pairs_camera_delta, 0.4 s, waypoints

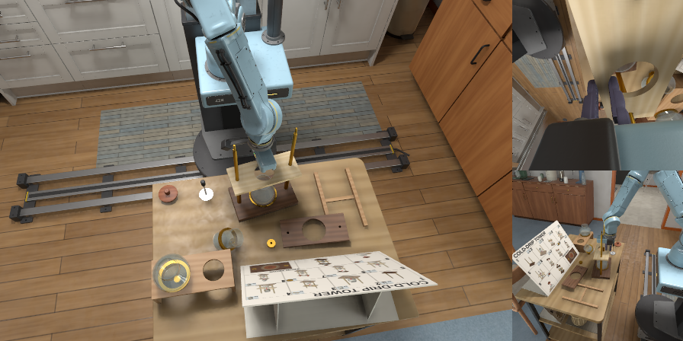R 9 -33 1000, -2 50 87, 31 83 -47, 14. Base. Camera 1742, 0 -50 -87

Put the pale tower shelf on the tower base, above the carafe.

position x=+0 y=+7 z=+10 rotation rx=-0.2 ry=+0.0 rz=+0.2 grip=-6
